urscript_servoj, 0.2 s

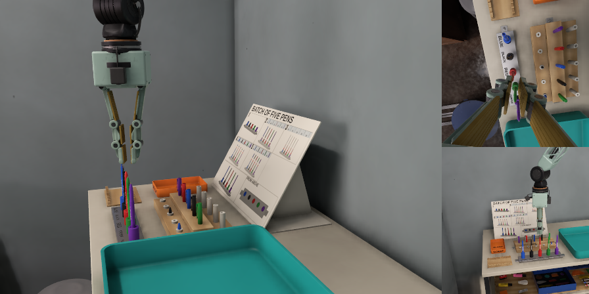R joints 43 36 106 0 38 154, 576 -507 995, 0 0 -100, -29 -96 0, 15. Torso joints 152. Camera -449 -431 1223, 94 -28 -21, -29 -96 -1
servoj([0.7495, 0.6332, 1.8504, 0.0010, 0.6547, 2.6803])
rq_move(233)
set_torso([0.152])

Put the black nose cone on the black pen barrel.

servoj([0.7670, 0.6445, 1.8173, 0.0022, 0.6765, 2.3914])
